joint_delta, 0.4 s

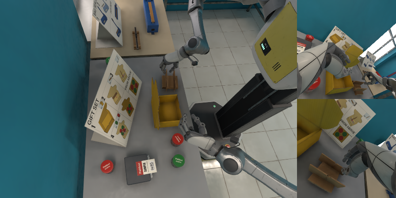R joints 41 57 -90 131 0 -81 104, 477 -192 893, 5 -1 -100, 100 -8 5, 19, tips 16 32 134, 26 67 135, 6 67 135, -11 44 71. L joints -1 64 -41 125 1 3 123, 465 170 1040, 0 -97 -26, -100 0 0, 18, tips 16 -33 134, 26 -67 135, 6 -67 135, -11 -44 72. Torso joints 833. Base. Camera 708 416 1734, -10 -45 -89, -99 12 5

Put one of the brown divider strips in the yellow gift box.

R493498499490492511502494t500502499i499498499m500499499r500500499 L500500500500500500500489t501490498i499505498m500505498r500500497 B500500500
